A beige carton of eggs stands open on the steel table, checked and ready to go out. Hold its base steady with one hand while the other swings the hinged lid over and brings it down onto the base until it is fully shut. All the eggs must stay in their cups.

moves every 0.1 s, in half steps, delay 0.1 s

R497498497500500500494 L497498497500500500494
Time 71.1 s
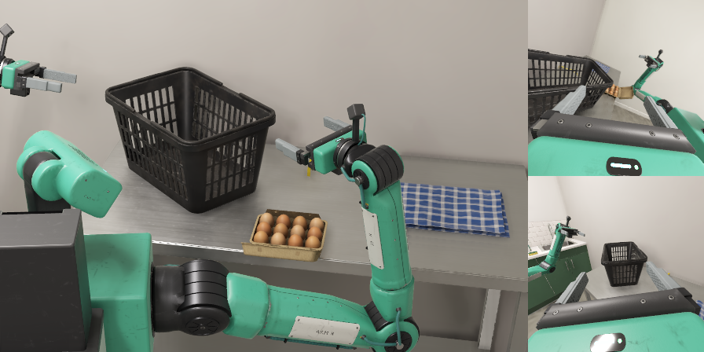C530 R521689630441507580580488559110e566777587 L394691689599514491495475403110e314759647

R497502497499500498500 L503502495
R498506494496500498483 L510508490501498502483
R498516491492502496500 L522518480502496506500
R496526488489502493475 L535528470502496509476
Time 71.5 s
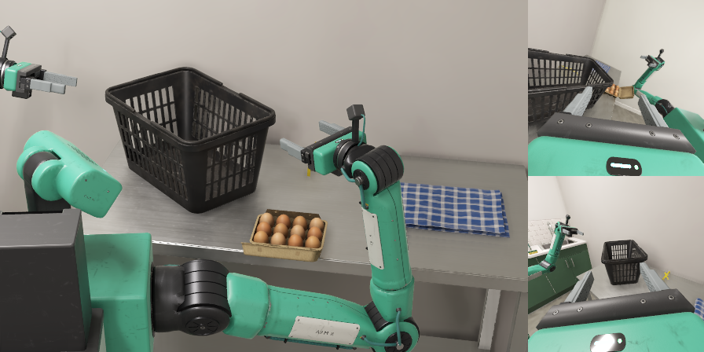C530 R521691630441510580580489560087e566777587 L395692688598516492496475403087e313759646

R495538484484502490500 L548538461502496512500
R495548481478504489471 L560548454503492513472
R495552478476504486500 L568554450504492515500
R494554477476504486474 L571556451504492515475
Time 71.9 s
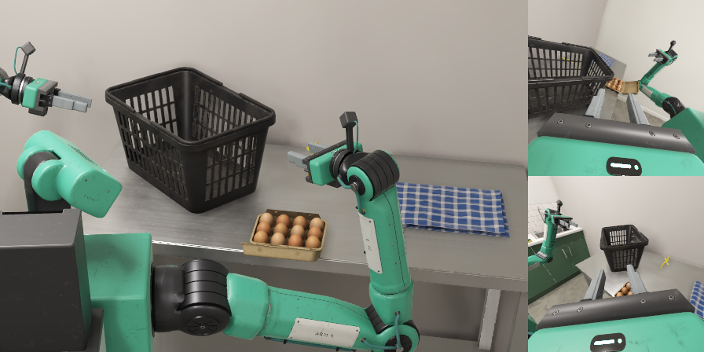C530 R520700626444524579580491559037e566778586 L407702679597525497503477403038e313763645

R496556475473504486500 L575558453503492516500
R494558474473504486491e505502471 L576558454504492517490
R495558471475504484500e508502452 L577558458504492517500
R495560471472506484495e509502447 L578558460503492516495
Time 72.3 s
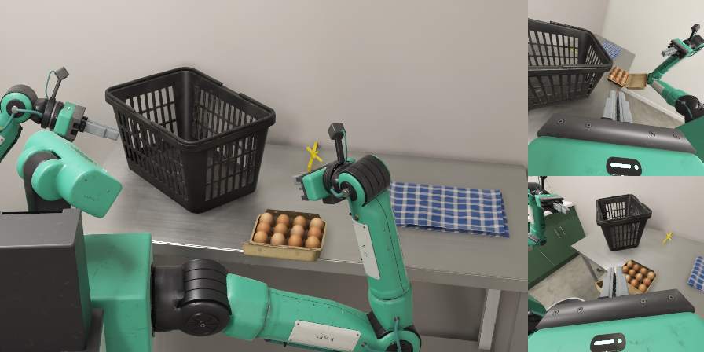C530 R519713621450545574581494558003e566778582 L424715669593537504512480403004e315764646

R495560471472506484500e506500447 L579558464504490515500
R495560471472504484500e504502445 L580560469505490516500e549494517
R495562471472504484500e503502449 L581560473504492517500
R496562473472504484500e502498442 L582560475503492516500
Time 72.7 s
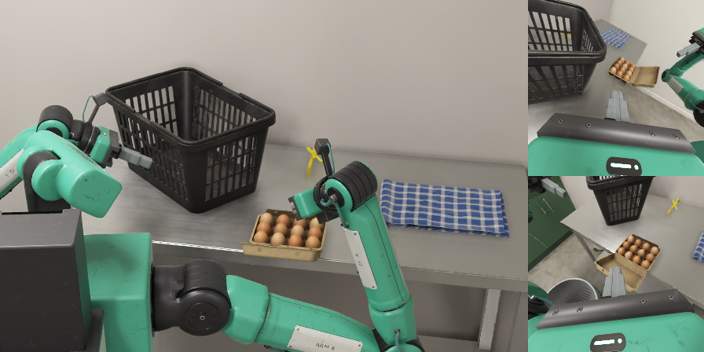C530 R519727615459565564583496556000e568779571 L442729662587548511521485403000e323763649

R497562474472504484500e501494425 L582562480503492516500
R497562474472504484500e499486416 L581562483503490516500
R498560478472504484500e498484424 L581564489504490517500
R499558483473504486500e498484437 L580564494505492516500
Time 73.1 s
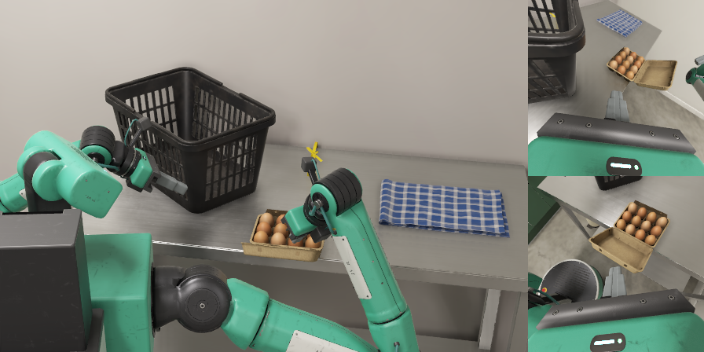C530 R518741610470581550584498554000e568778555 L461743659579558518529490405000e337761652

R499554486476504489500e495484450 L578564498504492515500
R498544488478504489500e499482460 L577562502503492516500
R499532493485502491500e499486473 L568556504503492513500
R499520496491502495500e500496484 L556548506503492510500
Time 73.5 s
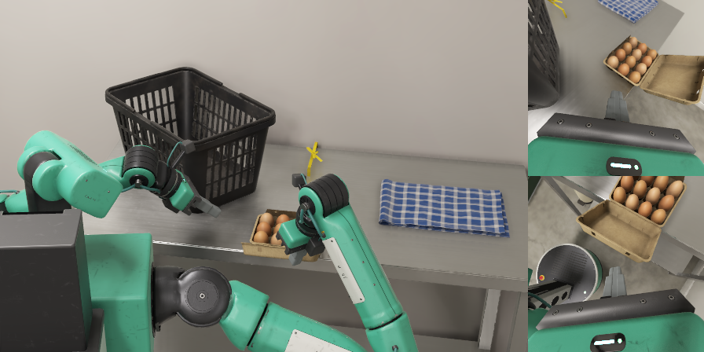C530 R518752608479591535586500552000e567774544 L478757659570567524535497406000e354759653

R497510497e498498491 L541536506502494509500
R497502497499500498500 L525522503502498506500
L511510501
R499496498 L503502500500498500500
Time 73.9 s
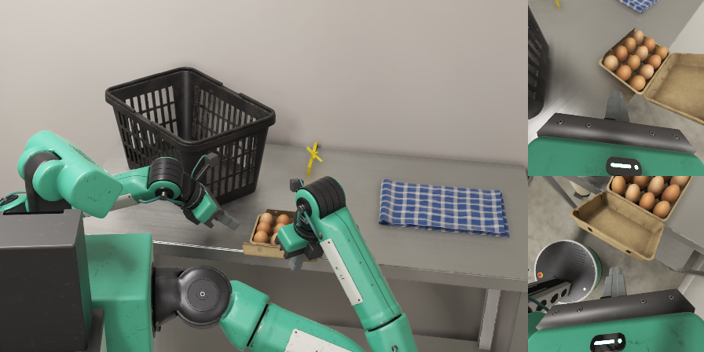C530 R518755607481593532586500551000e567773541 L487765660565571527538500408000e364759653

hold
L499498498500500500500
hold
hold
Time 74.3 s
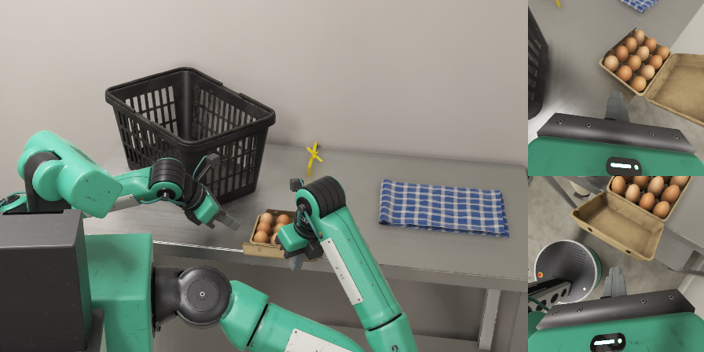C530 R518754608481593532586500551000e567773542 L487765661565571528539500408000e364759652

hold
L497496497
R496496498 L496494495
hold
R497496497
hold
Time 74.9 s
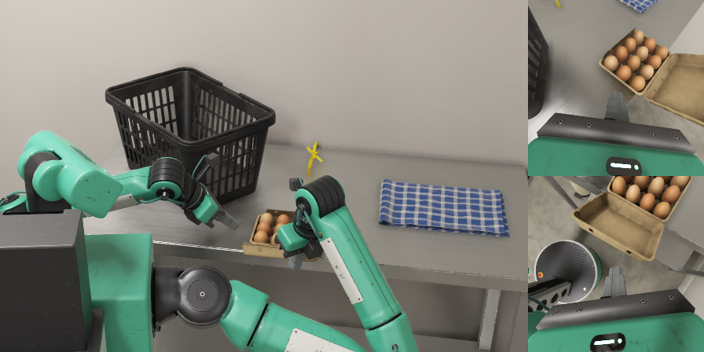C530 R518754607481593532586500551000e567773542 L487765660565571528539500408000e364758653

hold
R500504500 L503502500
R501512504 L506508501
R503520507 L511516501
R506528511 L515522503
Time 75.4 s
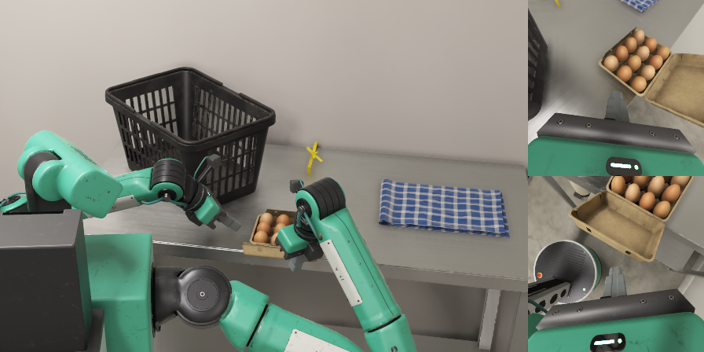C530 R519756608481593532586500551000e567774541 L488766661565571528539500408000e365759652

R508532514 L519526505
R507530515 L519524505
R506522513 L517518505
R504514512 L515510503
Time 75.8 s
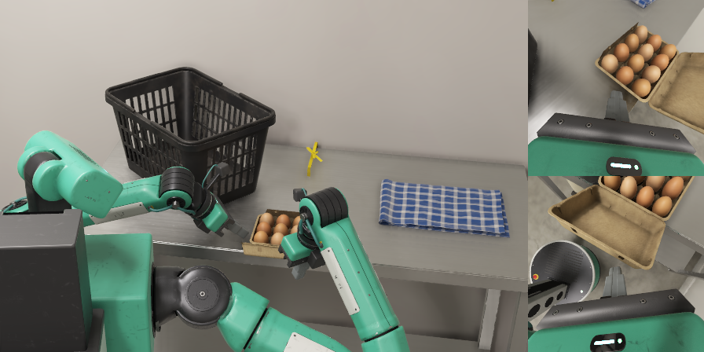C530 R521763612481593532586500551000e564778538 L492772662565571528539500408000e368761651

R503506510 L513504503
R501500504 L510500502
R498496501 L507498502
L504496499
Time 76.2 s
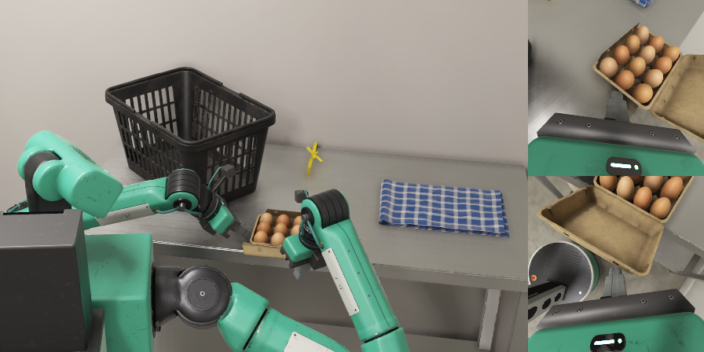C530 R521765614481593532586500551000e564778537 L495773663565571528539500408000e370762651

R499498498
hold
hold
R498498501
R500496503
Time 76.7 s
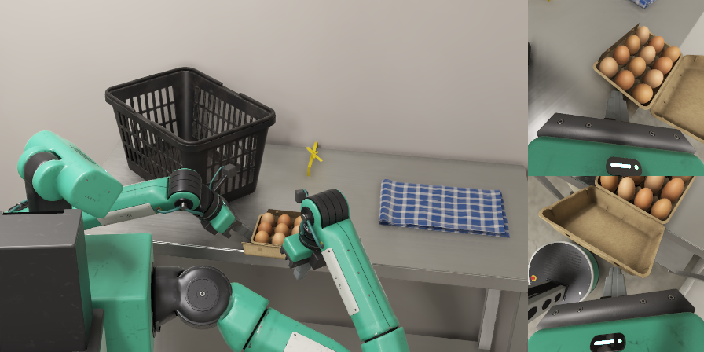C530 R521765614481593532586500551000e564778537 L495773663565571528539500408000e371762651

R499490506
R500482510e510480510
R501472517 L500498497
R502464522 L500498497
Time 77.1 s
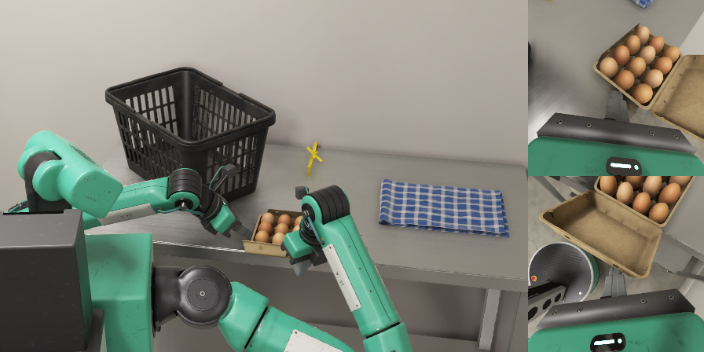C530 R522763616481593532586500551000e565776539 L495773663565571528539500408000e371761651

R502458532
R504456540503498500500
R505456550
R507458559
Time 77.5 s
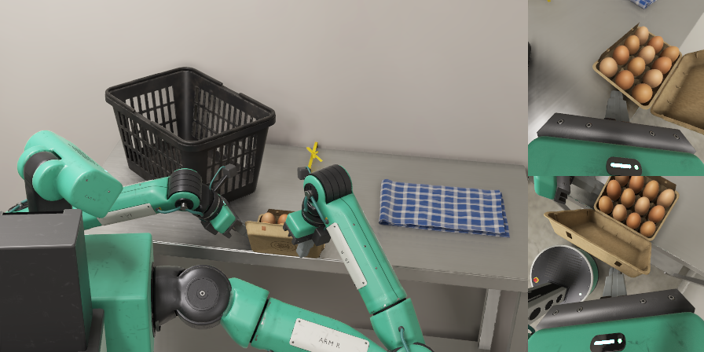C530 R523754622481592533586500551000e570767548 L496773663565571528539500408000e371761651

R509464565501500502500
R510470569
R509480572 L500498497
R509488572
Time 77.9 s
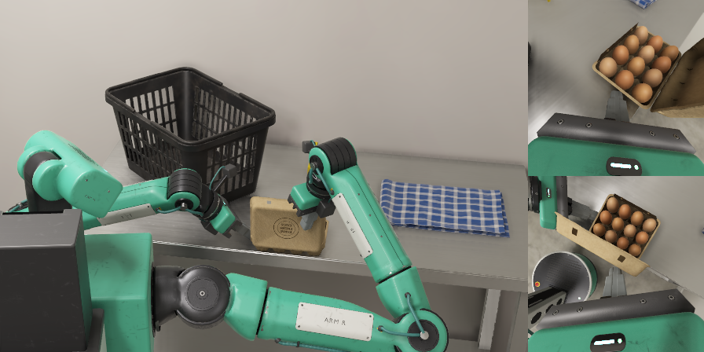C530 R525747636480592533586500552000e573757559 L496773663565571528539500408000e371761651

R511498571503500500500
R508508568
R508516561503500500500
R507522553
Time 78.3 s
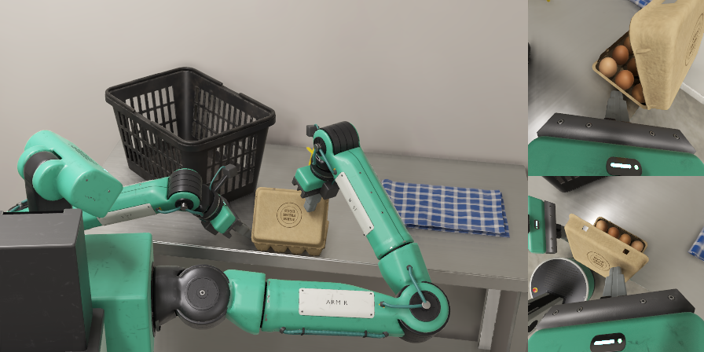C530 R527747652479592533586500552000e574749566 L496773663565571528539500408000e371761651

R505524542
R504524533503500500500
R503522526
R502520519 L502498499
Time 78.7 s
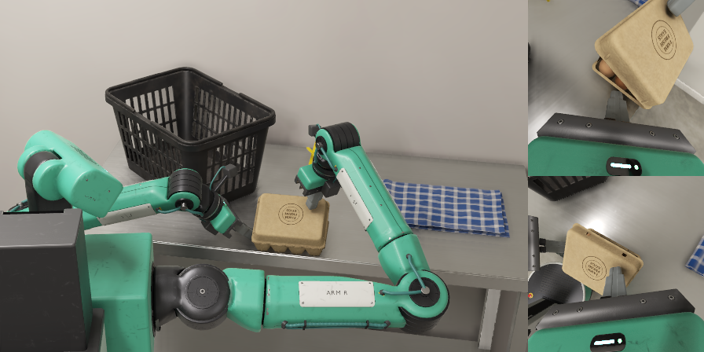C530 R529752662479592534586500552000e574747569 L496773663565571528539500408000e371761651

R500516513
R501516507
R499514506
R500514503
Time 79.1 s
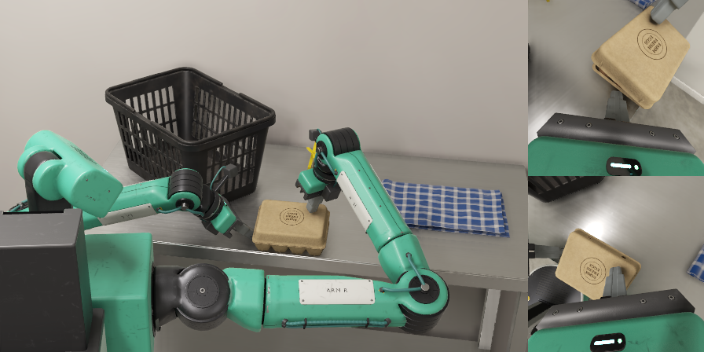C530 R530757666479591535586500552000e574747570 L496773663565571528539500408000e371761651

R498512501
R497510500
R497508500
R497510500
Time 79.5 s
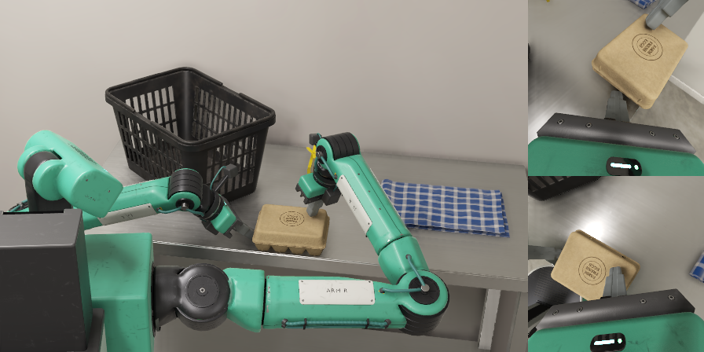C530 R530760667479591535586500552000e574747569 L496773663565571528539500408000e371761651

hold
hold
hold
R497492497 L493496495
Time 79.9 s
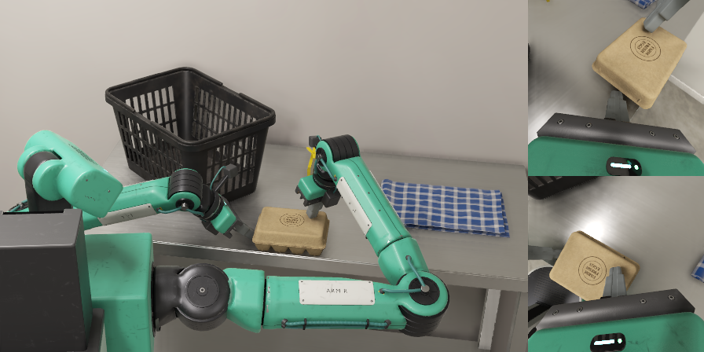C530 R530761667479591535586500552000e574748569 L496773663565571528539500408000e371761651

R496482495500500500510 L485494491500500500510
R495468491500500500508 L473490489500500500506
R496456485500500500526 L462486485500500500509
R495450478 L458480483
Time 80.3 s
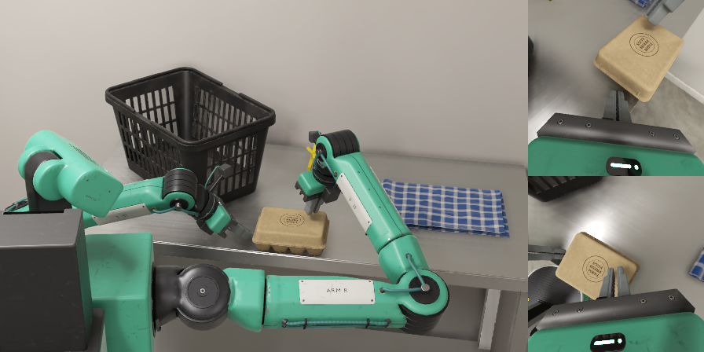C530 R529757666479591535586500552006e574747570 L492772662565571528539500408002e369761651

R496450473500500500540 L459476481500500500538
R495452465500500500527 L462472482
R493454462500500500532 L463468483500500500530
R493454462 L465466485
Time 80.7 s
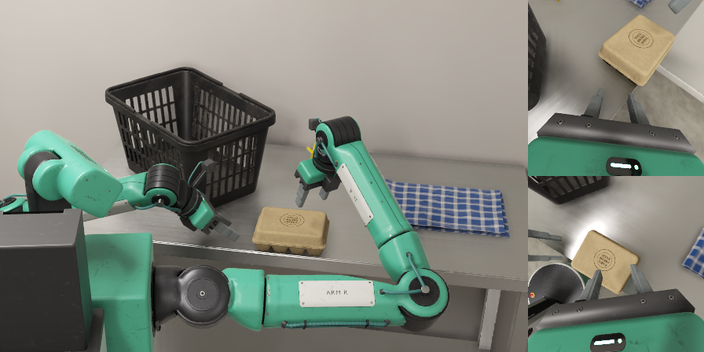C530 R529746660479591535586500552064e574746570 L484767658565571528539500408055e362760652

R493454462500500500528 L465468485500500500527
R492456465 L467470485
R495462468500500500509 L472474487500500500508
R497472477 L480480491
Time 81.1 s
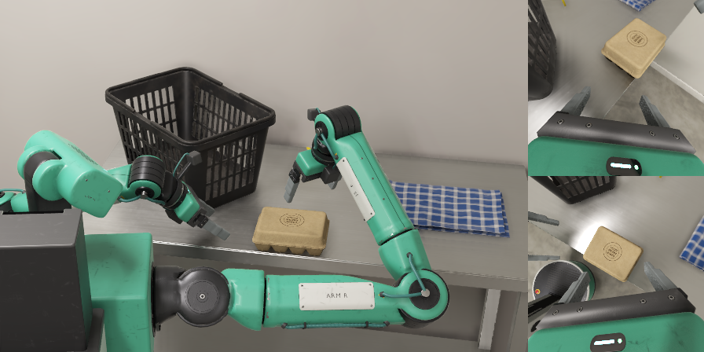C530 R527737652479591535586500552110e574746571 L476760655565571528539500408100e357757653

R496482485 L487486493
R497490493
hold
hold
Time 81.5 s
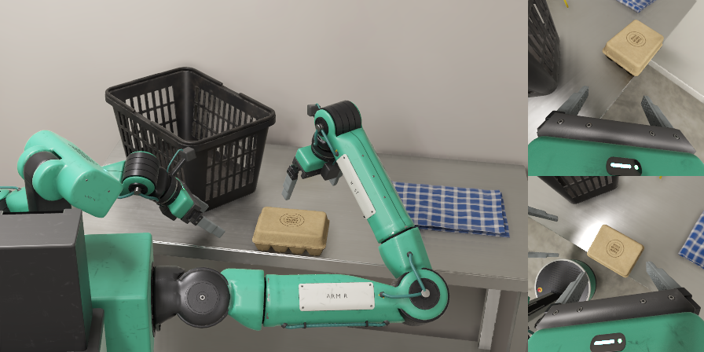C530 R527734650479591535586500552110e574746571 L474758654565571528539500408100e355756654

hold
hold
hold
hold
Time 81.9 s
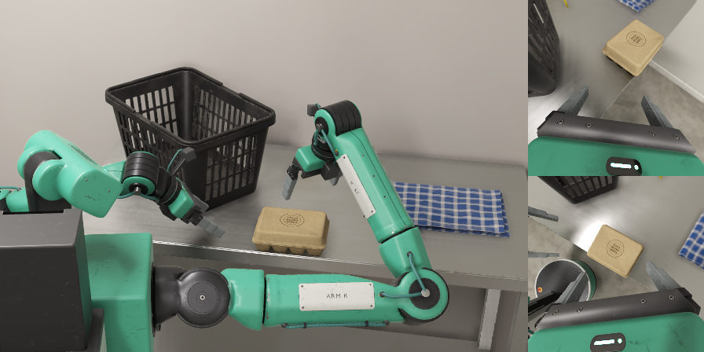C530 R527734650479591535586500552110e574745571 L474758654565571528539500408100e355756654

hold
hold
hold
hold
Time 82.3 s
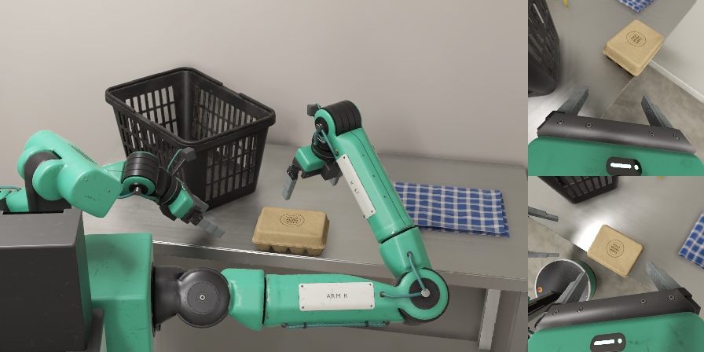C530 R527734650479591535586500552110e574745571 L474758654565571528539500408100e355756654

done
